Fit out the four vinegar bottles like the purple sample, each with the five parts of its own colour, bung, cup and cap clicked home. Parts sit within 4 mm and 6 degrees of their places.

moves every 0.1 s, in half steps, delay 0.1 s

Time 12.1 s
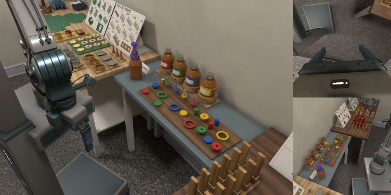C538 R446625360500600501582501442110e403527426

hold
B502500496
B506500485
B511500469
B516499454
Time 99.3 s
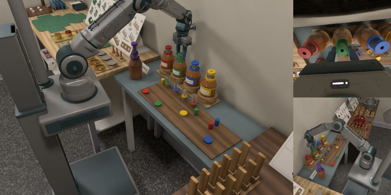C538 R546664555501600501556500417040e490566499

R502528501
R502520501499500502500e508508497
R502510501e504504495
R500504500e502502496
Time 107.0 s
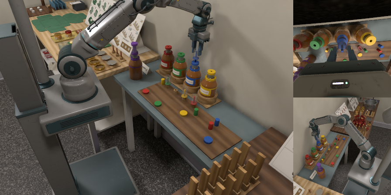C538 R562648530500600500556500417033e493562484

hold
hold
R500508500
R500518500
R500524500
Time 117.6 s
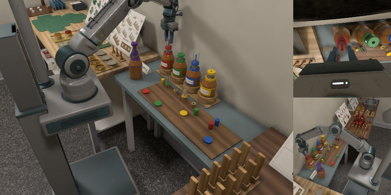C538 R529653580500600500556500417033e481565512

R500522500
R500524500
R500524500
hold
R500516500
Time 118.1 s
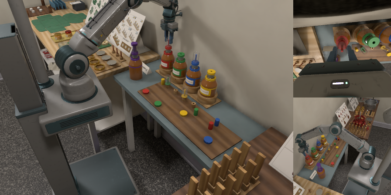C538 R529653580501600500556500417033e481565512

R500508500
R500502500
R500496500
hold
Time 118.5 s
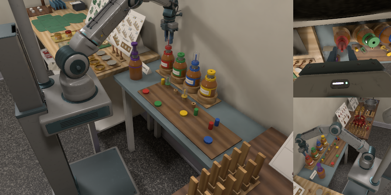C538 R529653580500600500556500417033e481565512

hold
R501496498500500500513
hold
R498496499
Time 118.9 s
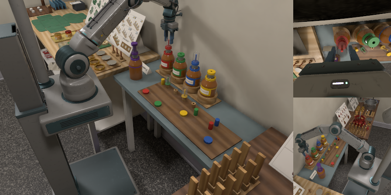C538 R529653580500600500556500417046e481565512

hold
R500488500
R501464498
R499438493
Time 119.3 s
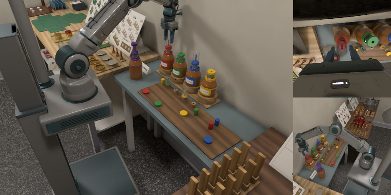C538 R529649580500600500556500417046e480564511

R498420481e488468474
R497432465e489462463
R497464447
R495502433499500502506
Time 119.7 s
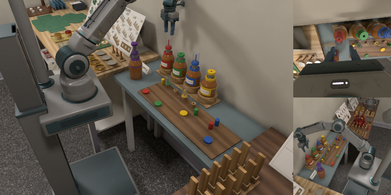C538 R529636573501600500556500417046e477556504

R494538421
R496560418
R495566420
R495568420
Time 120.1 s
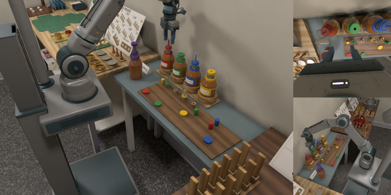C538 R527647556500600500556500417052e477550495

R493568419
R495572424
R496578431
R496586445
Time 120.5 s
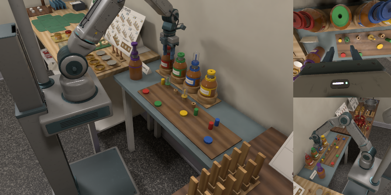C538 R526663539500600500556500417052e479549489

R498590463
R498582481
R501560494
R500534500
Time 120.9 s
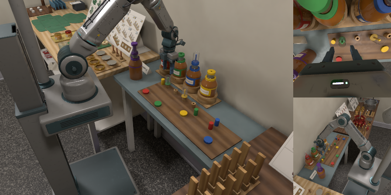C538 R526681534499600500556500417052e485556491

R500514500
hold
hold
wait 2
R500514500
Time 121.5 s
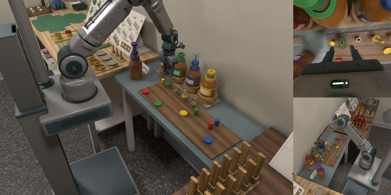C538 R526682534500600500556500417052e486557491

R502528501
R502536501
R502534501e515522505
R500530500e513520504
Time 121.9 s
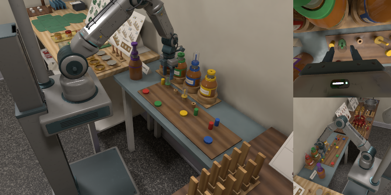C538 R526689534499600500556500417052e489561493

R500524500e511514505
R500514500
hold
hold
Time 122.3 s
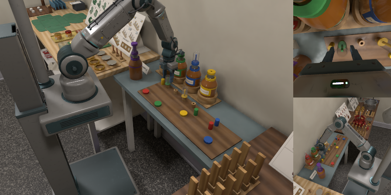C538 R526692534500600500556500417052e490563494

R500500500500500500460
R500500500500500500460
R500500500500500500460
R500500500500500500490
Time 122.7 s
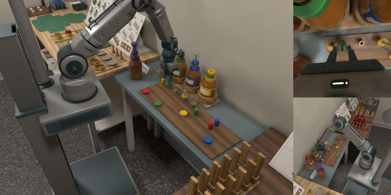C538 R526692534500600500556500417033e490563494

R500500500500500500490
R500500500500500500490
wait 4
R500478500
R500452500
R500426500
R502410501
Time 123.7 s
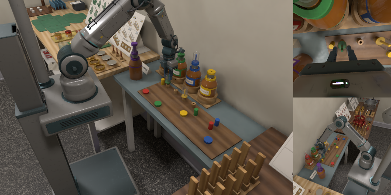C538 R526685534500600500556500417033e487558491

R506402505
R510400512500500500500
R518404518
R524408525
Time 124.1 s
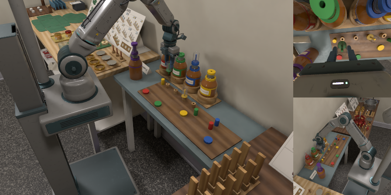C538 R528664536500600500555500417033e479549487

R533414536
R543424545
R550438553
R554454558
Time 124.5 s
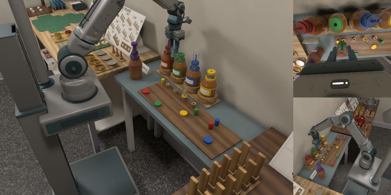C538 R537645546500600500555500417033e480550490

R548476552
R538498541
R523518522
R509528509
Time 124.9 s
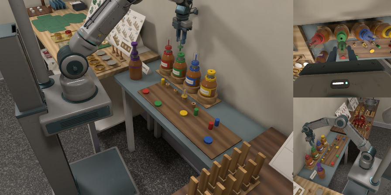C538 R545642555500600500556500417033e485558496

R504520502
hold
hold
hold
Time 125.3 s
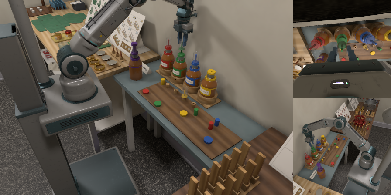C538 R546646555500600500556500417033e485559497

hold
R500506500
R500510500
R500512500
R500508500
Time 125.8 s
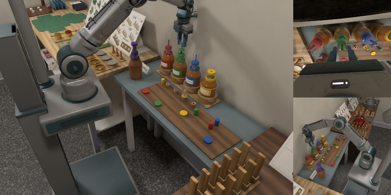C538 R546648555500600500555500417033e486560497

R498504499
hold
hold
hold
R500510500
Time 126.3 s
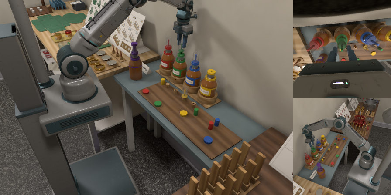C538 R546648555500600500556500417033e486560497

R500520500e508510497
R500524500
R501522498
R500520500
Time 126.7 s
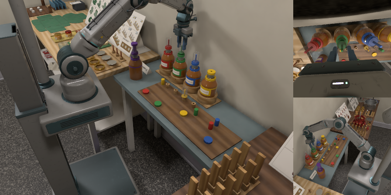C538 R546653555500600500555500417033e487562497

R500520500
R500522500
R500526500
hold
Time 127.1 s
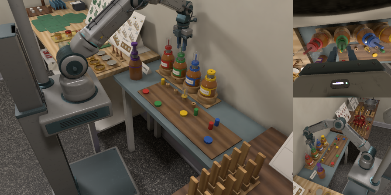C538 R546653555500600500555500417033e488562497

hold
R500516500
R500508500
R500502500
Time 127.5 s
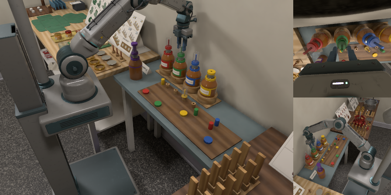C538 R546653555500600500555500417033e488562497

R500498500
R500496500
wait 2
R500496500500500500513
hold
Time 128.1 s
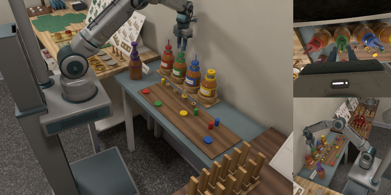C538 R546653555500600500555500417033e487562497

hold
hold
R501488498
R499464497
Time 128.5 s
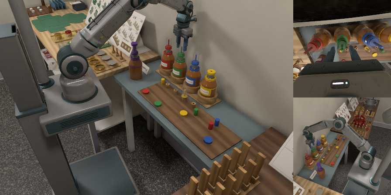C538 R546652555500600500555500417046e487561497

R500438491
R499420479
R500432464
R499468446
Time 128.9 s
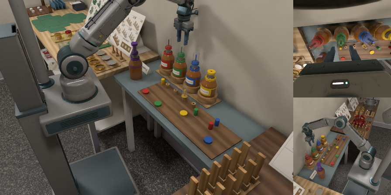C538 R546639552500600500556500417046e483555493

R500512431500500500506
R503546421
R503564417
R503570417
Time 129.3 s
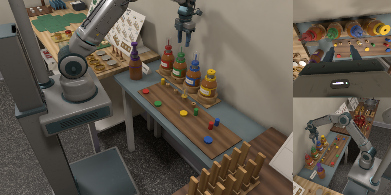C538 R546643537500600500555500417052e482551484

R503572417
R502572419e517506460
R500572418
R500572418
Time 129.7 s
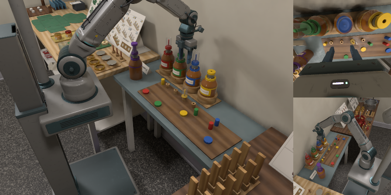C538 R546658519500600500556500417052e486552476

R501576425
R503580439
R502574459
R499558479
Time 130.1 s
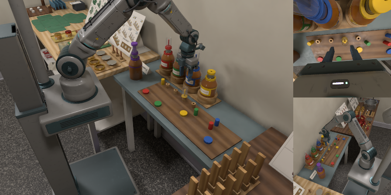C538 R546677503500600500555500417052e491557471

R498534495
R500514500
hold
hold
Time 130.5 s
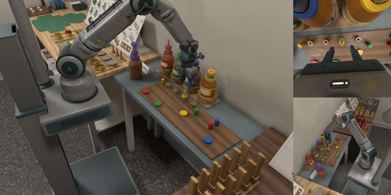C538 R546682503500600500555500417052e493559472

hold
hold
R502514501
R503530504
R503536504
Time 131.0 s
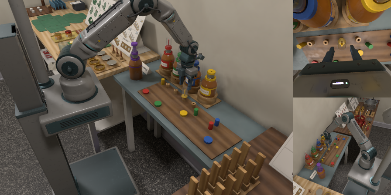C538 R547685503500600500555500417052e495561472

R500534500
R498530499
R500526500
R499516502
